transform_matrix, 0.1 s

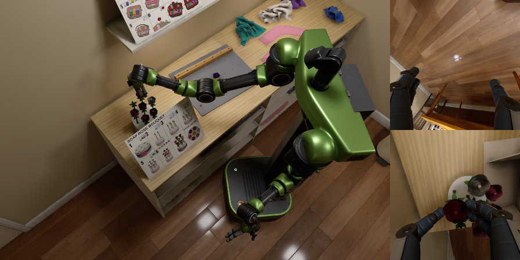R 768 -343 1059, -2 3 -100, -57 82 4, 35, tips 0 -26 145, 12 26 146, -12 26 146. L 281 427 804, 33 34 -88, -94 6 -33, 126, tips 0 75 145, 12 -74 147, -12 -74 147. Base. Camera 546 596 2367, -4 -46 -88, -100 8 1
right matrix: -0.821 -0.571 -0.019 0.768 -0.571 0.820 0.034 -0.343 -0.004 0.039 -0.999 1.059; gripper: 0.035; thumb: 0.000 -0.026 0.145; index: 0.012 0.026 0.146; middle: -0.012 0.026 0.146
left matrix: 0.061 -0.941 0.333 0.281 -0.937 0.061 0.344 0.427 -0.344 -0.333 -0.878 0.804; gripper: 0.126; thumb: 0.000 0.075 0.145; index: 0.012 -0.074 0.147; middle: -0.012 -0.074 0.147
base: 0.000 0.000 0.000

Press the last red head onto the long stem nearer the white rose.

right matrix: -0.821 -0.570 -0.025 0.767 -0.570 0.821 0.036 -0.342 0.000 0.044 -0.999 1.058; gripper: 0.021; thumb: 0.000 -0.021 0.143; index: 0.012 0.021 0.145; middle: -0.012 0.021 0.145
left matrix: 0.061 -0.941 0.333 0.282 -0.937 0.061 0.344 0.427 -0.344 -0.333 -0.878 0.804
